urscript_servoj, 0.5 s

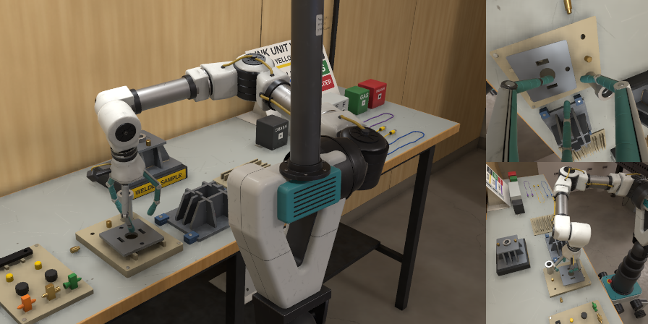R joints 104 11 -98 91 -93 92 -58, 514 55 64, 18 -18 -97, 71 -65 25, 64, tips 0 -39 200, 33 19 199, -33 19 199. Torso joints 302. Base. Camera -668 705 868, 69 -58 -44, -64 -77 2
servoj([1.8213, 0.1921, -1.7189, 1.5907, -1.6175, 1.5982, -1.0134])
rq_move(161)
set_thumb([0.000, -0.039, 0.200])
set_index([0.033, 0.019, 0.199])
set_middle([-0.033, 0.019, 0.199])
set_torso([0.302])
set_base([0.000, 0.000, 0.0000])

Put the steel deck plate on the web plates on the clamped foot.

servoj([1.8091, 0.1895, -1.7262, 1.5906, -1.6293, 1.5880, -1.0073])
rq_move(160)
set_thumb([0.000, -0.039, 0.199])
set_index([0.033, 0.019, 0.200])
set_middle([-0.033, 0.019, 0.200])
set_base([0.000, 0.000, 0.0001])
